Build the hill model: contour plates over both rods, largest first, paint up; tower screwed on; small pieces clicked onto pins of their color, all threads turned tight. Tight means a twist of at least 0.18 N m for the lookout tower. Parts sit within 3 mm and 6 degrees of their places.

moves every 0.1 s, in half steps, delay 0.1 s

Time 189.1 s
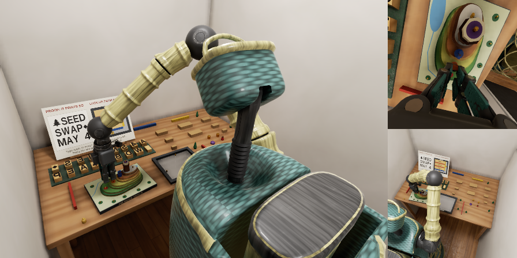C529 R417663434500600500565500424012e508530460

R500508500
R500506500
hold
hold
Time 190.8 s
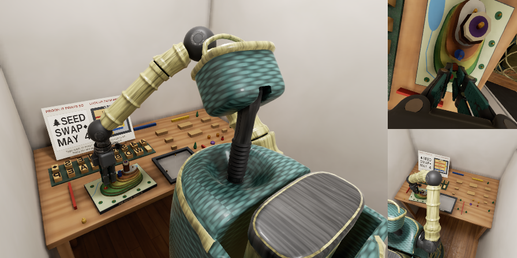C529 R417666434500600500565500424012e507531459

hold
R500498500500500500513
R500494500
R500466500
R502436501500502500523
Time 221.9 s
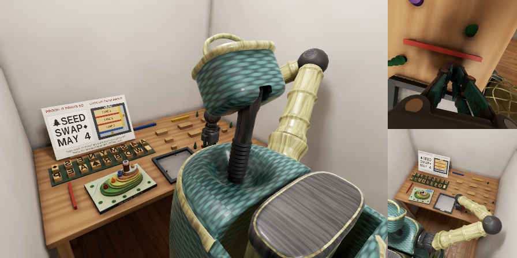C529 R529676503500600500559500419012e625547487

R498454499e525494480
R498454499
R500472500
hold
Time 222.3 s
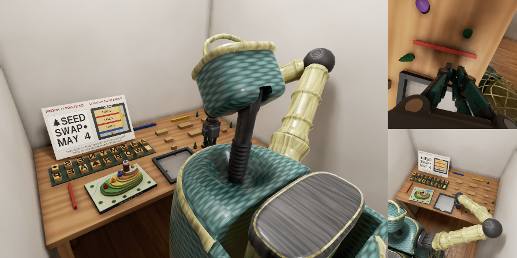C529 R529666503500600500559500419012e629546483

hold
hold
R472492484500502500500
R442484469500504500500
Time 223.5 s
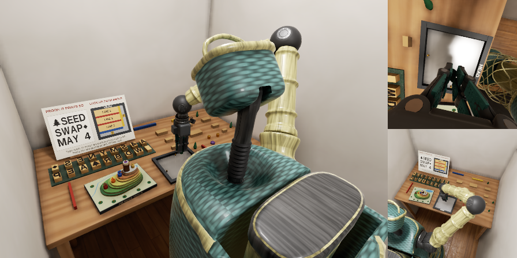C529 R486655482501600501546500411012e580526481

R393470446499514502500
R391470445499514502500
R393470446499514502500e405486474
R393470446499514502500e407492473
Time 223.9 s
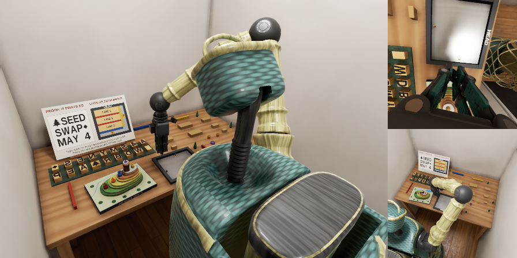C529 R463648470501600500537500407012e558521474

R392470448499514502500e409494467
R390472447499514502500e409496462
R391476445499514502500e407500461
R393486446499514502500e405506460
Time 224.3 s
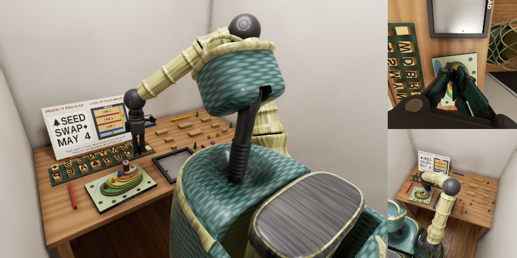C529 R439642458501600500527500404012e538520466

R395514450499512502500e397516463
R399544452499512502500e391528466
R401562451501512503500e390538468
R406568454502510501500
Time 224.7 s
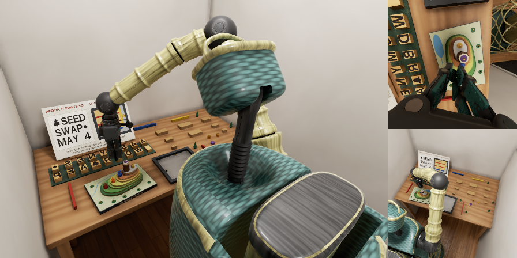C529 R417647447501600499518499402012e514525458

R416566457501510503500
R425566462501510503500
R444558473
R463548484
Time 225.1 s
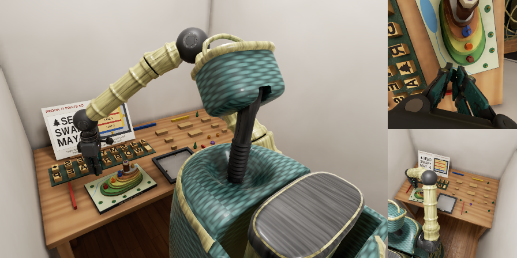C529 R400662438501600500511500401012e495535451

R483530493
R496516500
R500508500
R500506500
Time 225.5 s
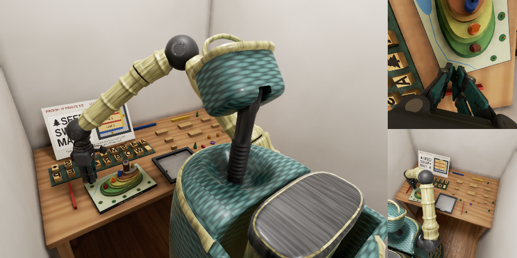C529 R396668437500600500511500401012e492538451

hold
hold
hold
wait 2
R500504500
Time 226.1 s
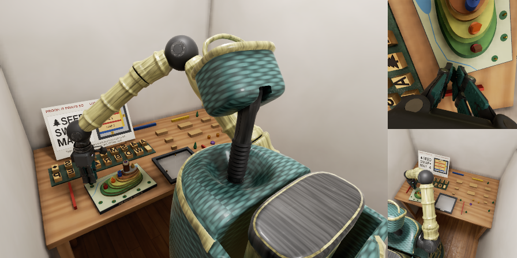C529 R396668437500600500511500401012e491538451

R500508500
R500508500
R500506500
R500508500
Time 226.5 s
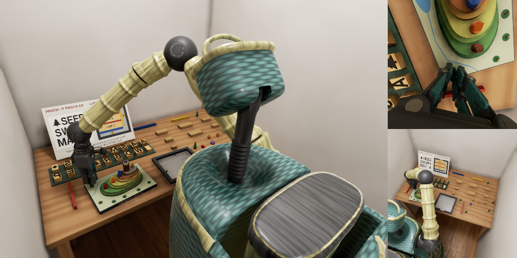C529 R396670437500600500511500401012e491538451

R500508500
R500506500
hold
hold
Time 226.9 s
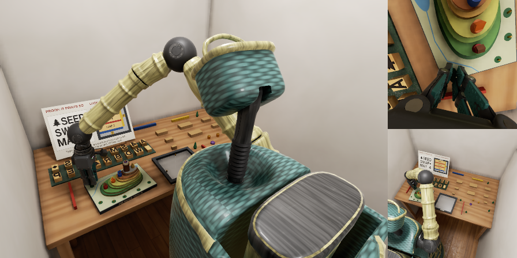C529 R396671437500600500511500401012e490539451

hold
R501506498
R501512498
R500512500
R500514500
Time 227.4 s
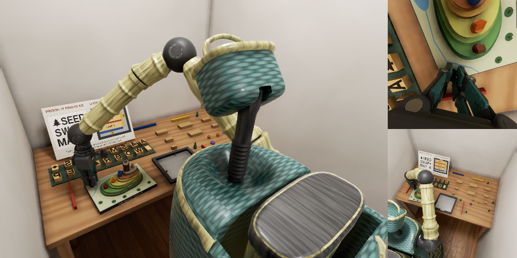C529 R396672437500600500511500401012e490539451

hold
hold
hold
R500504500
R500498500
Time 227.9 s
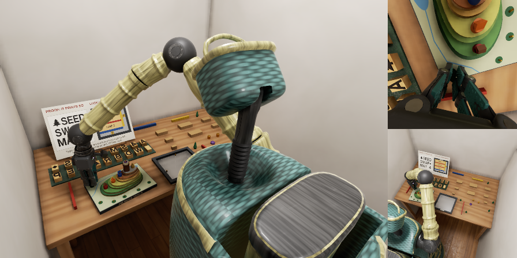C529 R396672437499600500511500401012e490539450

R500496500
hold
hold
R500496500498500499513
R500492500
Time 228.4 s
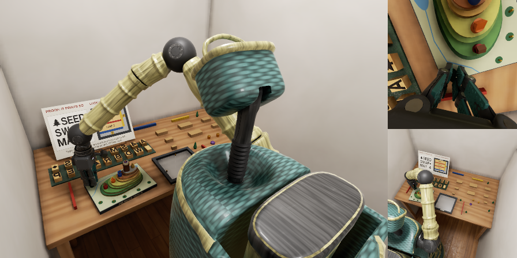C529 R396672437500600500511500401012e490539450

R503464502e518486505
R510432503500504500524e535470504
R529406514500514500500e558448498
R552400525500526500500e577436493
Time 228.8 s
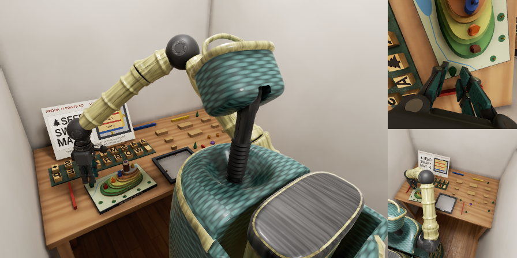C529 R398662437500600500509500400046e498532451

R573404537500538500500e593430490
R589418546501546498500e598432489
R600442552499550497500e597438486
R607464554498554499500e594446484
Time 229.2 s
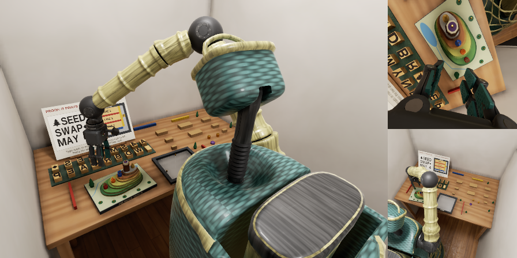C529 R414642446499600500479500402049e519518448

R614484558499556497500e586454482
R618498560499558497500e578460480
R614510558499558497500e568468477
R611514556499560497500e560472474
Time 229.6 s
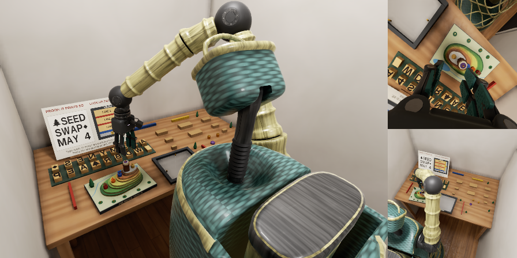C529 R439639458499600499441499419049e537509444

R609518555501560498500e551476474
R607518554501558498500
R607520554499558497500
R607520554500558496500
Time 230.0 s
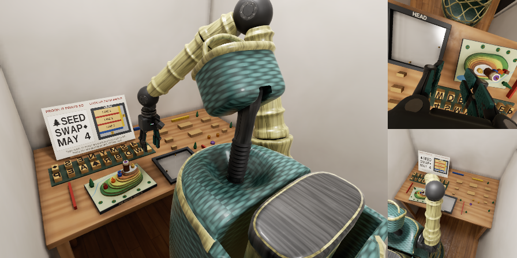C529 R462643470499600499412499452049e548504440

R607522554502560497500
R606522553501560498500e524490482
R607522554501558498500e525492489
R608522557501558498500e519494490
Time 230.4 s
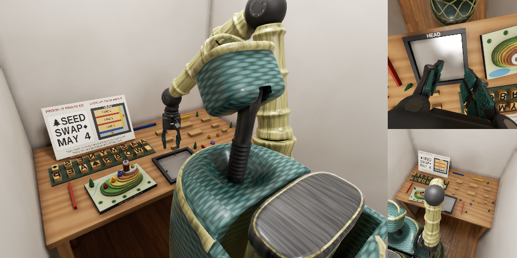C529 R485648482499600499400499494049e555502436

R610522557501560498500e514496492
R613522557502558497500e510498499
R614524558500558496500
R616524559500556496500
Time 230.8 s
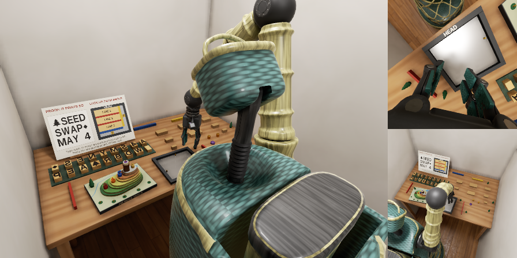C529 R509652494499600499407499537049e559501437

R616524559501554498500
R614524558501550498500
R613524557502546497500e515512531
R603524554502540497500
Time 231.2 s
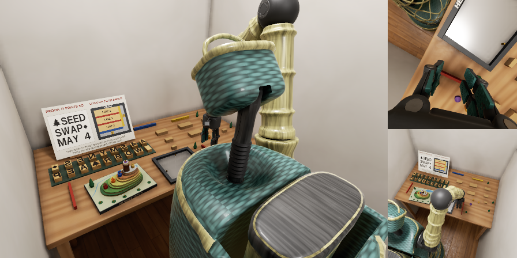C529 R534657507499600499428500570049e564503443

R577528539502526497500
R551530524502512497500
R525526512
R509516505
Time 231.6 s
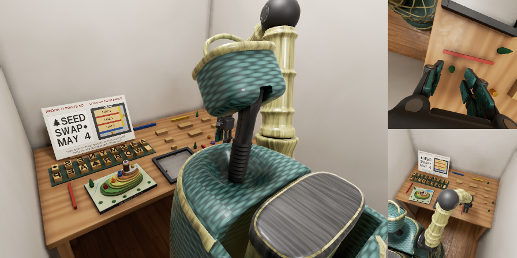C529 R549663515499600499441500581049e567506450

R502508501501500498500
R500504500
hold
hold
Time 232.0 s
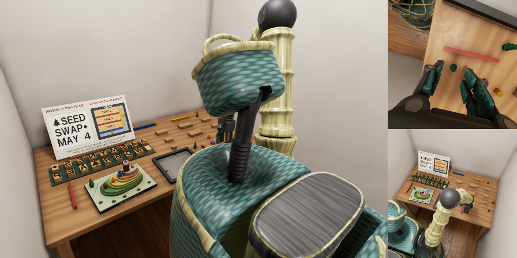C529 R549665515500600500441500581049e566507452

hold
hold
hold
R497528501500500500480
R495552502
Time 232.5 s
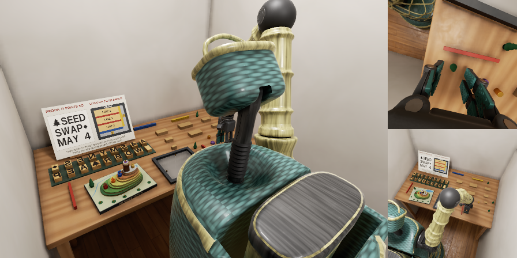C529 R549667515500600500441500581049e565508454

R496554502
R500538500
R500518496
R499506497
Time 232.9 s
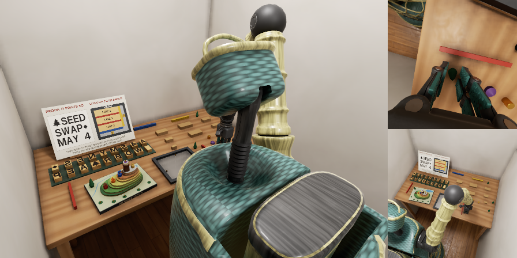C529 R549676515500600500441500581029e563512461

hold
R500500500500500500472
hold
hold
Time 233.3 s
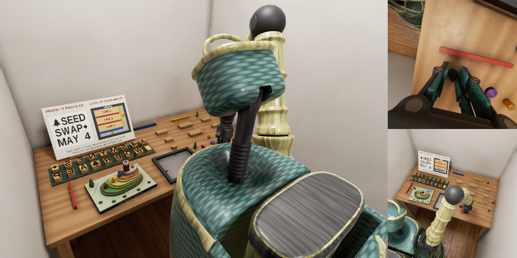C529 R549676515500600500441500581012e563512461

hold
R500496500
R500480500
R498464499
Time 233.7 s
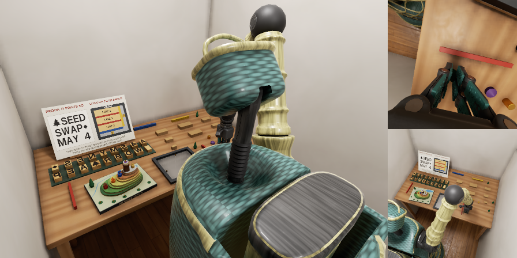C529 R549676515500600500441500581012e563512461

R498454499e516478463
R500454500
R500472500
hold
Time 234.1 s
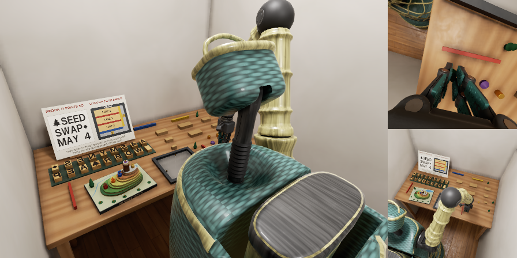C529 R549666515500600500441500581012e566507453

hold
hold
R472494480500488500500
R443488459500474500500
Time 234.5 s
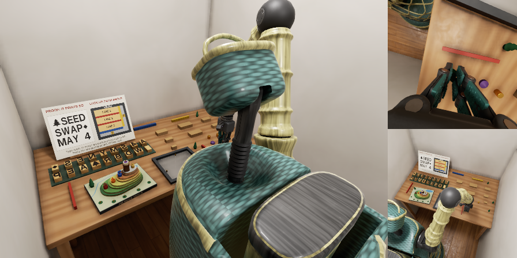C529 R547666514500600500438500579012e565507452

R420484439500460500500
R405482428499452502500
R402482426499446502500e489486462
R403482427499444502500e496490470
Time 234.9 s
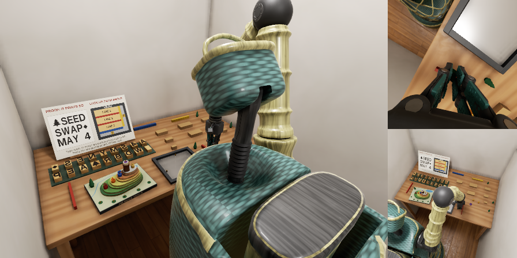C529 R527663499501600500415501553012e559504443

R407482429499442502500e499492477
R409482430499442502500e502494485
R410484435498442503500e502498492
R412484436496442503500e499500497
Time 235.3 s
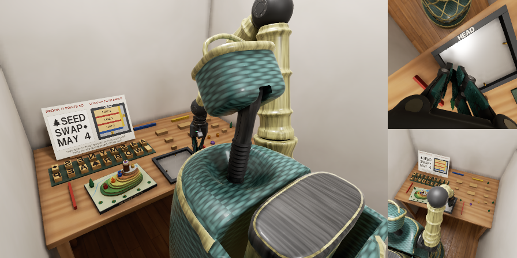C529 R507659484501600501401501513012e557502438

R415484438497442501500e498502503
R415484438499442502500e495502509
R417484439498442503500
R419484440498442503500
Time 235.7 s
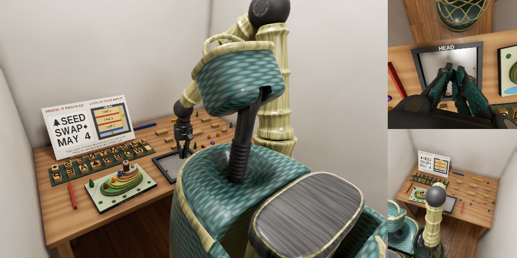C529 R489656471501600501405501470012e554502437

R418484442499442502500
R417486439499442502500
R415486438497442501500
R417484439497444501500
